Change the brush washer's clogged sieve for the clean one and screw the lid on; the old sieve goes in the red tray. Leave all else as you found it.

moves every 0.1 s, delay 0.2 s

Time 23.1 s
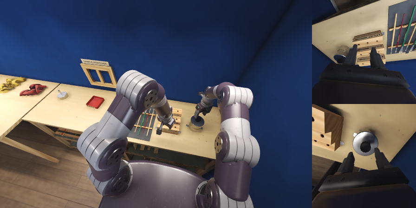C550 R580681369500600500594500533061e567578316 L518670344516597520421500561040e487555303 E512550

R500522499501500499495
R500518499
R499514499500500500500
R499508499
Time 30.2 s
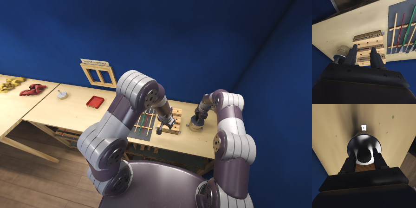C550 R581695369500600500485500401050e568589320 L518670344516597520421500561040e487555303 E512550

R500499499500553500500
R500499499500554500500
R500499499499554500500
R499499499499553500500
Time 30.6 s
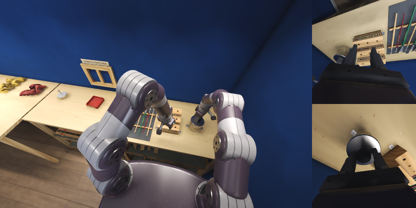C550 R581695369500600500418500443050e568589320 L518670344516597520421500561040e487555303 E512550

R499500499500553500500
R500499499500554500500
R500499499500553500500
R500499499500553500500
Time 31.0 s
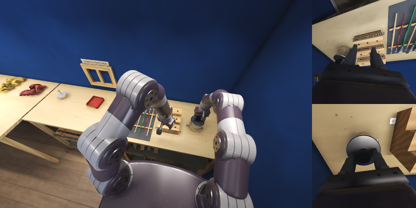C550 R581695369500600500402500521050e568590320 L518670344516597520421500561040e487555303 E512550

R500499499500553500500
R500499499500554500500
R500499499500554500500
R500499499500553500500
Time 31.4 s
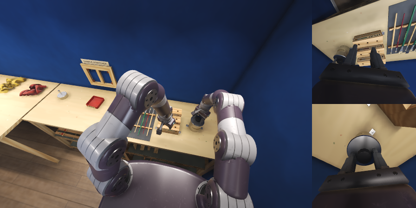C550 R581695369500600500448500586050e568590319 L518670344516597520421500561040e487555303 E512550

R499499499500548500500
R499499499500529500500
hold
hold
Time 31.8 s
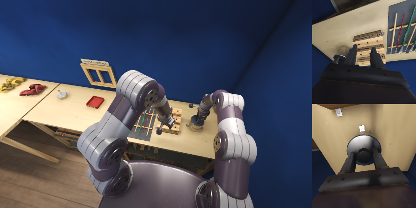C550 R582695369500600500525500597050e568590319 L518670344516597520421500561040e487555303 E512550

R500499499500500500460
R499499499500500500460
R499499499500499500461
hold
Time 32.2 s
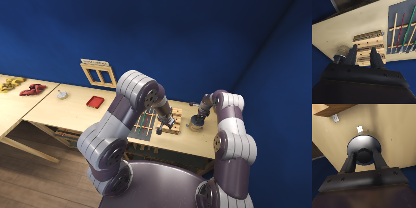C550 R582695369500600500533500594039e568590319 L518670344516597520421500561040e487555303 E512550

R499499499500495500500
R499498499500475500500
R499498499500456500500
R499498499500448500500
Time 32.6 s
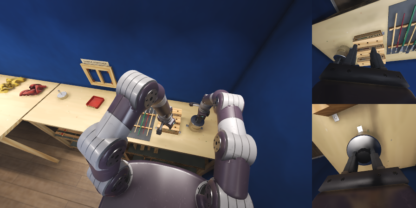C550 R582695369500600500529500596038e568590319 L518670344516597520421500561040e487555303 E512550

R499498498500447500500
R499497498500447500500
R499497498501447500500
R499497498501446500500
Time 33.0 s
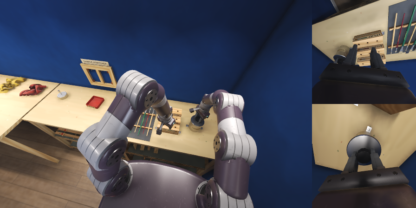C550 R582695369500600500457500591038e568590319 L518670344516597520421500561040e487555303 E512550

R499497498500446500500
R499497498500447500500
R500496498500447500500
R500496498500447500500
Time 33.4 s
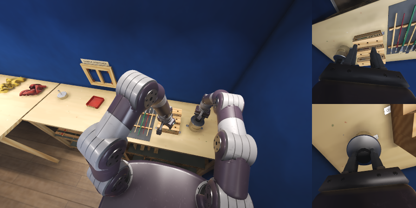C550 R581695369501600500405500530038e568590319 L518670343516597520421500561040e487555303 E512550

R500496498500447500500
R500496498500447500500
R500496498500447500500
R501495498500447500500
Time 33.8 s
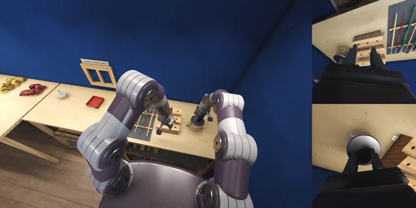C550 R581695369500600500413500451038e568589319 L518670343516597520421500561040e487555303 E512550

R501495498500446500500
R501495498500446500500
R501495498501447500500
R501495499501447500500
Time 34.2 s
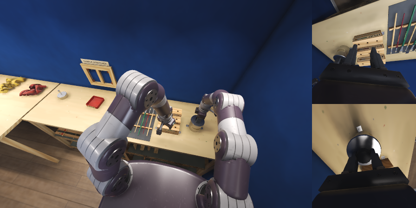C550 R581695368500600500476500403038e568589319 L518670343516597520421500561040e487555303 E512550

R501495499501447500500
R501495499501447500500
R501495499501452500500
R500498499501471500500
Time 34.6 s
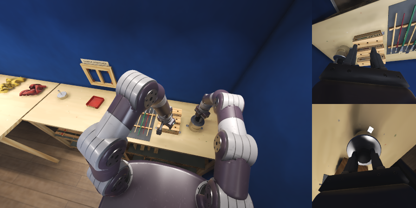C550 R581694368500600499554500416038e568589319 L518670343516597520421500561040e487555303 E512550

hold
hold
R500499499500500499500
hold
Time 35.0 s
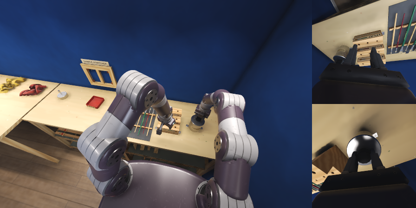C550 R582694369500600500586500449038e568589319 L518670344516597520421500561040e487555303 E512550

hold
R500486499500501500500
R500472497500503500500
R503465486502506500500
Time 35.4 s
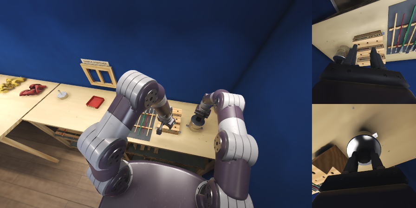C550 R582694369500600500586500449038e568589319 L518670344516597520421500561040e487555303 E512550

R507465473503509499500 L501499499
R510474462504511499500 L512501503501502500500
R513485454505512499500e506464473 L525503509502504499497e507505502
R514491451506513498500 L537505515502506498500
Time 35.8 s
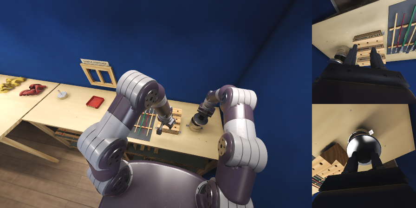C550 R583680363501600503581501442038e568575312 L519670344516597520421500561040e487555303 E512550

R514492451506514498500 L545507518502506498500
R514492450505514498500 L549508519503506497500
R514491450505515498500 L549507519503506497500
R513491452506516497500 L548506519503505497500
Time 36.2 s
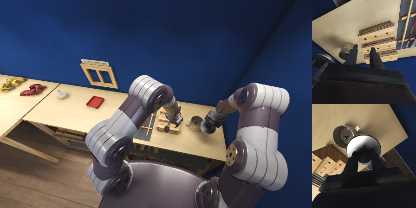C550 R589676343505599513568506427038e571561299 L534672350519596521426500567037e495563307 E512550

R512492455505515497500 L549506519503505497497
R510494464504512498500 L549507519503505496500
R508496475503509499500 L548507520502504496500
R504497486501505500500 L547507519502503497500
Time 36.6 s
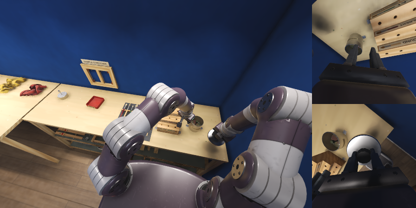C550 R595673323512597520551511415038e572553285 L555676359523595523431499573034e505574312 E512550

L544506518503503497500
L535504514503503497500
L524502509502502497497
L512500504501501498497
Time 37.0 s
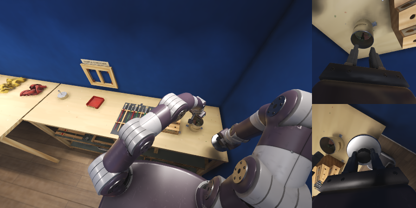C550 R596672316514597521544513411038e573552281 L576679367528593524435500576034e515590315 E512550

hold
hold
hold
hold
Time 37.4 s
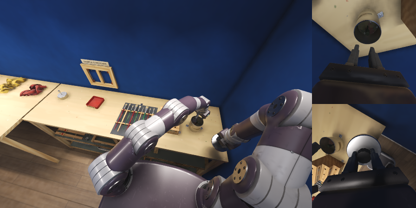C550 R597672316514597521544513411038e573551281 L583680370530592525437500577031e517597316 E512550

hold
hold
hold
L498499500
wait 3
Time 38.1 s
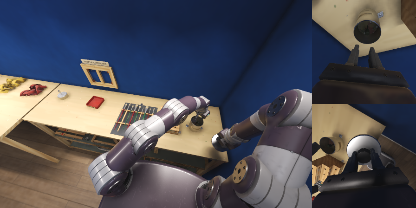C550 R597672316514597521544513411038e573552281 L583680370530592525437500577031e517597316 E512550

L498509500
L497521502
L496529502500499500500
L497532502
L498532501
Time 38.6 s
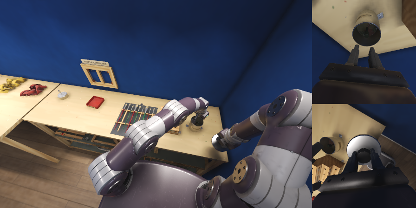C550 R597672316514597521544513411038e573552281 L582685371530592525437500577031e518600317 E512550

L498529499
L498524498
L499518499
L499509500
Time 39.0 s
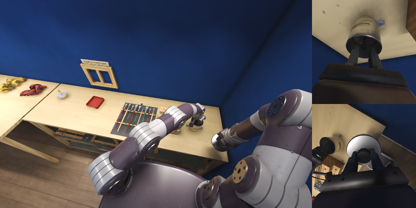C550 R597672316514597521544513411038e573552281 L582699371530592525436500577031e518612318 E512550

hold
hold
L499498499500500499469
hold
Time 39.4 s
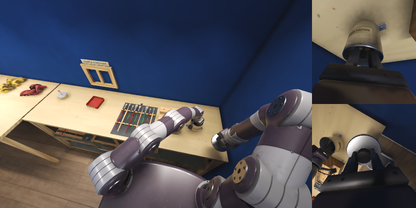C550 R597672316514597521544513411038e573552281 L582704371530592525436500577031e518617318 E512550

L499499499
hold
hold
hold
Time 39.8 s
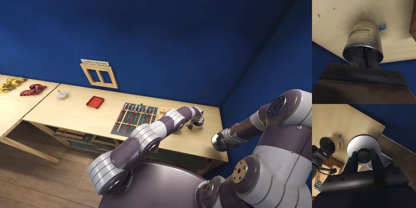C550 R597672316514597521544513411038e573552281 L582704371530592525436500577015e518617318 E512550

L499486499
L499471499
L499462499
L498459499
L499457500
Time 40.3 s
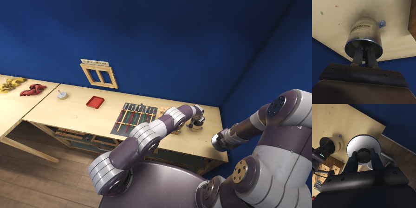C550 R596672316514597521544513411038e573552281 L582699371531592525436500577015e518611318 E512550

L499457500
L498454501
L493452502500499500500
L476462507500496500500
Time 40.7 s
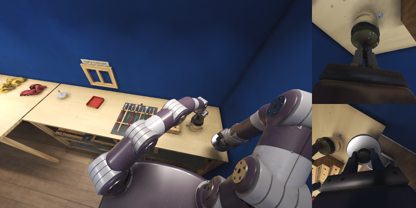C550 R597672316514597521544513411038e573552281 L582681371531592525436500577015e517597317 E512550

L459476512500493501500
L451487516500491501500
L448494517500491500500
L447498517500490500500
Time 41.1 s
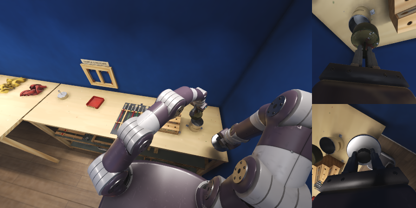C550 R596672316514597521544513411038e573552281 L572666374529592527432500573015e510582317 E512550

L447499516500490501500
L447499516500490501500
L447499516500489501500
L447499517500489500500
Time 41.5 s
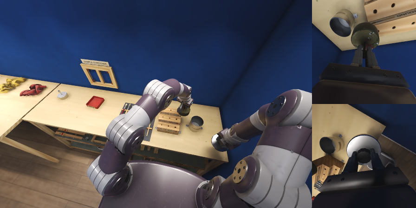C550 R597672316514597521544513411038e573552281 L550664382525592531422500563015e499574319 E512550

L447499517500489500500
L449499516500489501500
L452499514500490501500
L461499511500492500500
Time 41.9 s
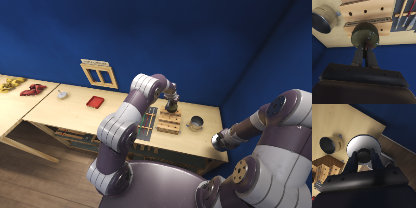C550 R597672316514597521544513411038e573552281 L527664390520592534413501549015e489570322 E512550

L473499508500494500500
L486499504
hold
hold
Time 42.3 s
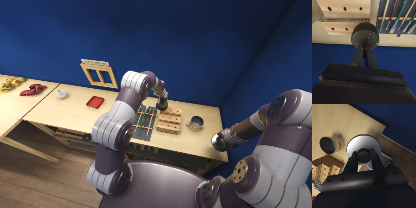C550 R597672316514597521544513411038e573552281 L511665395516592536408501539015e482569324 E512550

hold
hold
hold
B500502500
B500506500
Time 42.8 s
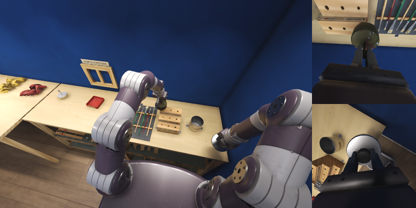C550 R597672316514597521544513411038e573552281 L510665395515592536407500538015e481569324 E512550

B500512500
B500520500
B501527500
B501532500
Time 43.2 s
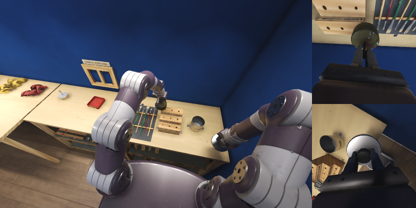C550 R596672316514597521544513411038e573552281 L509665396515592536407500538015e481569324 E512550

B501538499
L499499499 B500544499
B500549500
B501553500
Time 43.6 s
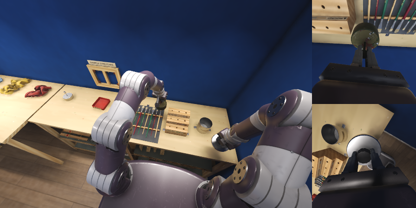C550 R596672316514597521544513411038e575552281 L510665395515592536407500538015e483569324 E512550

B501558499
L499499500500499500500 B501562499
B501565500
B501567500
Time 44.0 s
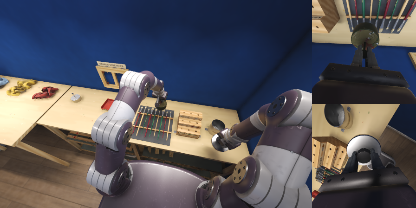C550 R596672316514597521544513411038e576552280 L510665395515592536407500538015e484569324 E512550

B501569499
B501570499
B501572499
B501572500
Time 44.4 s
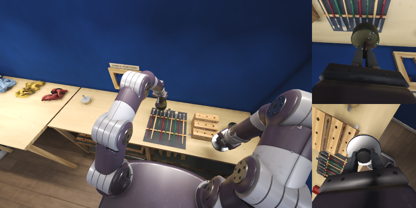C550 R597672316514597521544513411038e577552280 L510665395515592536407500537015e485569323 E512550

B502571500
B502569499
B501568499
B501565499
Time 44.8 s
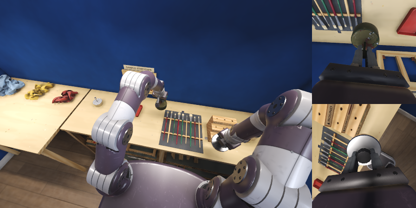C550 R597672316514597521544513411038e577552280 L510664395515592536407500537015e486569323 E512550

B501562500
B501559500
L500499499 B500555499
B501550499
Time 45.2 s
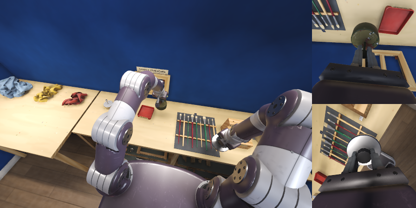C550 R597672316514597521544513411038e577552280 L510665395515592536407500537015e485569323 E512550

B501545500
B501539500
B500534500
B500528500
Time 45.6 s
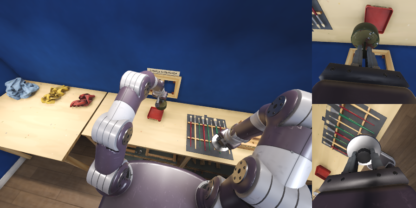C550 R597672316515597521544513411038e576552280 L510665395515592536407500537015e484569324 E512550

B500521500
B500514499
B500508499
hold
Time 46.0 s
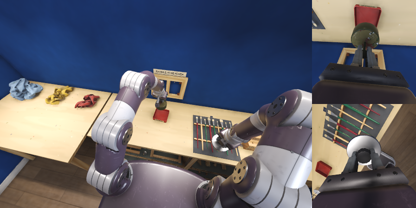C550 R597671316515597521544513411038e575552281 L510665395515592536407501537015e483569324 E512550

hold
hold
hold
hold
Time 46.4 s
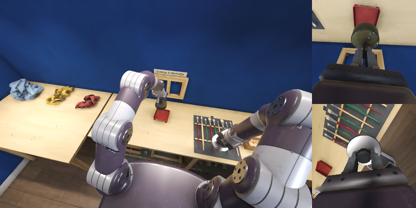C550 R597672316514597521544513411038e573552281 L510665395515592536407500537015e481569324 E512550

L497509499
L497520498
L496529498
L495535497500499500500
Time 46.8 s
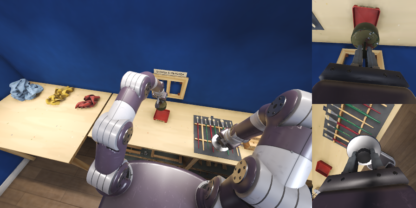C550 R597672316514597521544513411038e573552281 L510668395515592536407500537015e482570325 E512550

L495536497
L495533497501499500500
L496526497
L497517498
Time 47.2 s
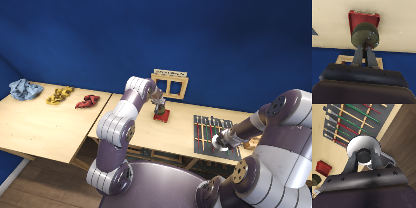C550 R597672316514597521544513411038e573552281 L508683395514592536407500536015e483579329 E512550

L498508498
hold
hold
hold
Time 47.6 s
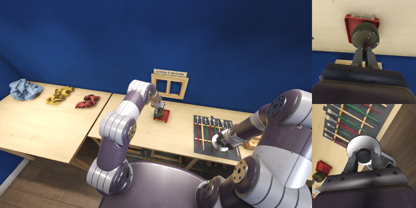C550 R597672316514597521544513411038e573552281 L507690394514592537407500536015e483584332 E512550

hold
hold
L500499499
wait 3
L507505507500501500500
L514513515
L513521514500501500500
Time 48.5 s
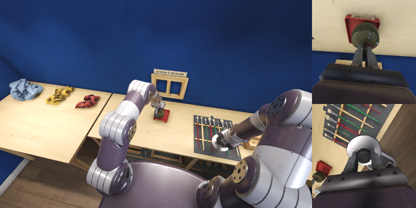C550 R597672316514597521544513411038e573552281 L507690394514592537407500536015e483584332 E512550

L510525510
L505522505501501499500
L500517501
L499512499
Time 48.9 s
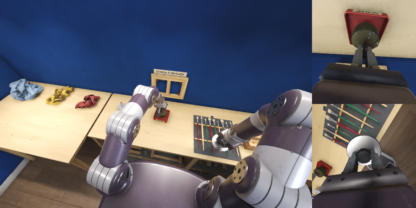C550 R597672316514597521544513411038e573552281 L513699400514592536407500537015e486596335 E512550

L499509498500500500517
L499504499
hold
hold
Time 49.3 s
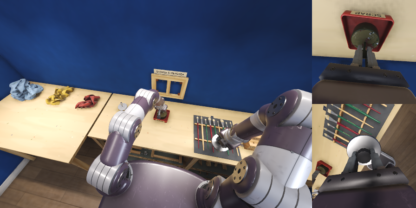C550 R597672316514597521544513411038e573552281 L513705401515592536407500538020e487601337 E512550

hold
hold
L500485499
L498471500500500500503
L491462500500498500500
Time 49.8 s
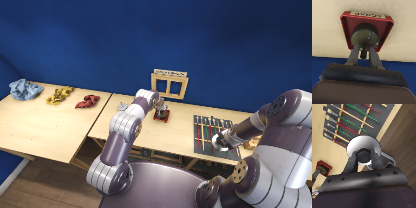C550 R597672316514597521544513411038e573552281 L513705401515592536407500538032e487602337 E512550

L481460502500496500500
L465473504500493500500
L452490506500491500500
L445499507499489500500
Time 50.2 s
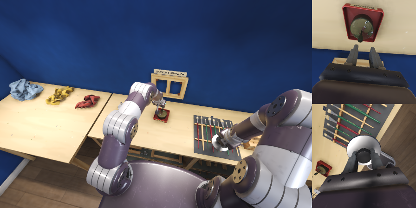C550 R597672316514597521544513411038e573552281 L507689402514592538406500534035e484589334 E512550

L444501507499488500503
L444501506500488500500
L445501506500489501500
L445501506500489501500
